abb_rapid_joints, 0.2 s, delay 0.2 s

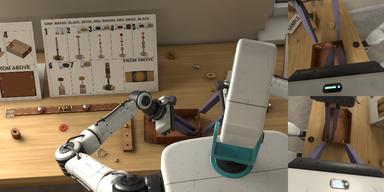R joints 68 42 -79 100 88 -62 -29, 474 -60 53, 7 51 -86, 99 -13 0, 84. L joints 56 33 -70 91 97 -60 -55, 449 -10 30, -10 -70 -71, -99 14 0, 13. Torso joints 334. Base. Camera -490 271 1407, 63 -7 -77, -14 -99 -2
T_ROB_R: MoveAbsJ [68.2,41.8,-78.5,100.4,88.2,-62.0,-29.4], vmax, fine, tool0;
T_ROB_R: g_MoveTo 83.8;
T_ROB_L: MoveAbsJ [56.1,33.4,-70.2,90.7,97.5,-60.5,-55.0], vmax, fine, tool0;
T_ROB_L: g_MoveTo 13.2;
Set_torso [333.9];
Set_base [0.0,0.0,0.0];

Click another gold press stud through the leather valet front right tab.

T_ROB_R: MoveAbsJ [67.9,41.2,-79.3,100.1,87.3,-62.0,-28.7], vmax, fine, tool0;
T_ROB_L: MoveAbsJ [56.9,35.2,-70.7,92.2,98.8,-60.3,-55.0], vmax, fine, tool0;
T_ROB_L: g_MoveTo 0.1;
